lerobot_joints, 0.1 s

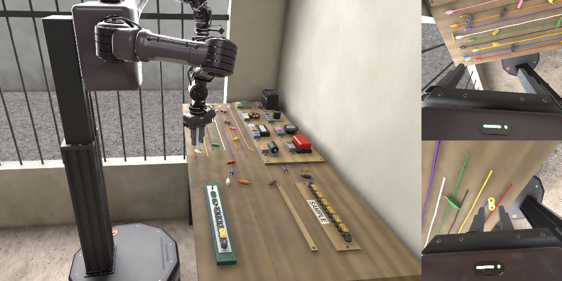R joints 86 25 -112 115 -70 -13 58, 340 -64 49, 0 0 -100, -86 -51 0, 27. L joints 148 55 -139 118 -79 27 -59, 418 292 289, 0 0 -100, -36 -93 0, 110. Torso joints 808. Base. Camera 158 -1169 596, 19 88 -44, 98 -20 2
{"right_j1.pos": 85.9, "right_j2.pos": 24.6, "right_j3.pos": -111.7, "right_j4.pos": 114.7, "right_j5.pos": -69.9, "right_j6.pos": -13.1, "right_j7.pos": 57.7, "right_grip.pos": 25, "left_j1.pos": 148.1, "left_j2.pos": 54.8, "left_j3.pos": -138.9, "left_j4.pos": 117.6, "left_j5.pos": -78.6, "left_j6.pos": 27.5, "left_j7.pos": -59.3, "left_grip.pos": 100, "t1.pos": 808.2, "forward.pos": 0.0, "left.pos": 0.0, "turn_left.pos": 0.0}

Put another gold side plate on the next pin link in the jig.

{"right_j1.pos": 85.5, "right_j2.pos": 24.5, "right_j3.pos": -112.0, "right_j4.pos": 114.3, "right_j5.pos": -69.6, "right_j6.pos": -13.4, "right_j7.pos": 57.3, "right_grip.pos": 25, "left_j1.pos": 148.1, "left_j2.pos": 54.8, "left_j3.pos": -138.9, "left_j4.pos": 117.6, "left_j5.pos": -78.6, "left_j6.pos": 27.5, "left_j7.pos": -59.3, "left_grip.pos": 100, "t1.pos": 808.1, "forward.pos": 0.2, "left.pos": -0.1, "turn_left.pos": 0.0}
